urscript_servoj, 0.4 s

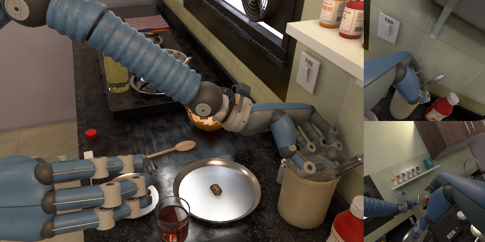R joints 132 17 31 143 -2 89 27, 624 -45 319, 62 70 -35, 78 -52 36, 154, tips 26 -17 196, 37 167 199, 7 168 200, -22 168 194. L joints 108 -9 -2 54 -1 13 74, 1089 101 187, 57 -62 -54, -75 -66 -4, 10, tips 29 -50 175, 32 -101 178, 11 -70 109, -19 -66 97. Torso joints 333. Camera 768 -472 702, -1 82 -57, 100 0 -1
servoj([2.2988, 0.2931, 0.5333, 2.4949, -0.0274, 1.5502, 0.4687]) # right
rq_move(0) # right
set_thumb([0.026, -0.017, 0.196]) # right
set_index([0.037, 0.167, 0.199]) # right
set_middle([0.007, 0.168, 0.200]) # right
set_ring([-0.022, 0.168, 0.194]) # right
servoj([1.8849, -0.1567, -0.0381, 0.9430, -0.0213, 0.2216, 1.2863]) # left
rq_move(239) # left
set_thumb([0.029, -0.050, 0.175]) # left
set_index([0.032, -0.101, 0.178]) # left
set_middle([0.011, -0.070, 0.109]) # left
set_ring([-0.019, -0.066, 0.097]) # left
set_torso([0.333])

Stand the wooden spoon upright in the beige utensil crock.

servoj([1.9420, -0.1259, -0.0109, 1.0550, -0.0540, 0.2778, 1.2816]) # left
rq_move(222) # left
set_thumb([0.029, -0.043, 0.175]) # left
set_index([0.031, -0.107, 0.178]) # left
set_middle([0.011, -0.070, 0.119]) # left
set_ring([-0.019, -0.065, 0.106]) # left
